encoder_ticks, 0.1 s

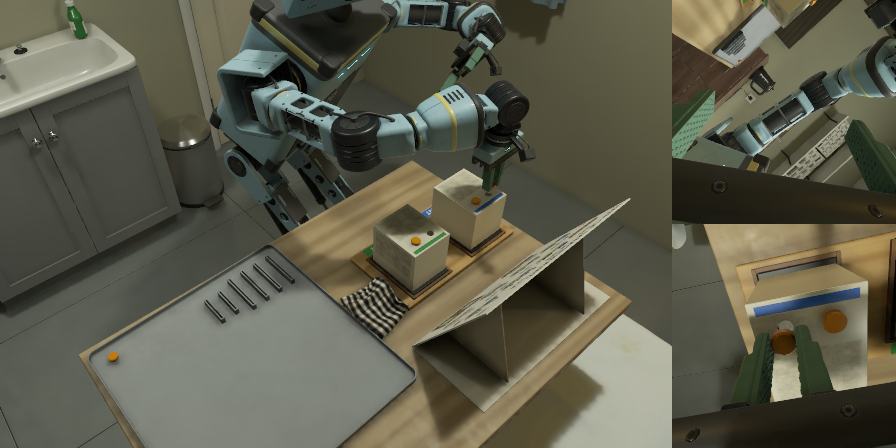R joints 128 25 -90 73 -84 96 67, 608 -158 171, 0 0 -100, -32 -95 0, 20. L joints 87 59 -51 124 -46 45 -107, 417 90 256, -4 -98 -20, 55 -19 81, 110. Torso joints 368. Base. Camera 840 -1192 1029, -38 61 -69, 86 50 -4
3508,2334,1026,2876,1096,3136,2807,20,3040,2724,1468,3454,1528,2557,833,110,368,0,0,2048

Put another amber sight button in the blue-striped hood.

3497,2338,1022,2887,1088,3125,2812,10,3040,2724,1468,3454,1528,2557,833,110,368,0,0,2048
